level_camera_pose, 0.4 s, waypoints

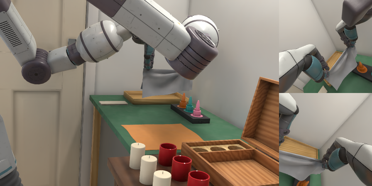R 235 195 1510, 10 97 23, 2 -24 97, 0, tips 20 45 155, 30 62 155, 6 62 154. L 59 194 1469, 13 97 22, -18 24 -95, 0, tips 21 -40 152, 29 -57 153, 6 -56 152. Base. Camera 1198, 2 22 98, 100 -8 0
R559549627510597523502476597000t500500500i500500500m500500500 L515549617513597522482524405000t500500500i500500500m500500500 B500500500

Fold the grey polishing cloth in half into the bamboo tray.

R559569634509596526497475597000t503518495i499490496m500497499 L516569620511596524489526404000t502494499i501503499
